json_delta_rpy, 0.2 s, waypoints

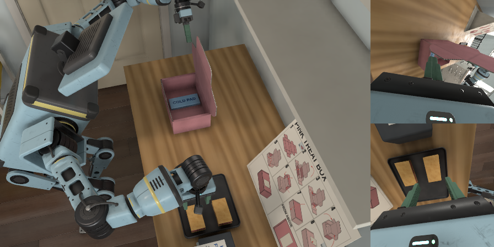R 521 -474 115, -1 -1 -100, -99 -14 2, 64. L 599 233 193, 8 -66 -74, 7 -74 67, 0. Base. Camera 447 -999 1271, 6 59 -80, 99 -13 -3

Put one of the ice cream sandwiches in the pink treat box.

{"right": {"position": {"x": -1.0, "y": -11.9, "z": -1.2}, "rotation": {"roll": -0.4, "pitch": 0.1, "yaw": -3.2}}, "left": {"position": {"x": 0.2, "y": 0.4, "z": -0.3}}, "base": {"forward": 0.1, "left": 0.0, "turn_left": 0.0}}
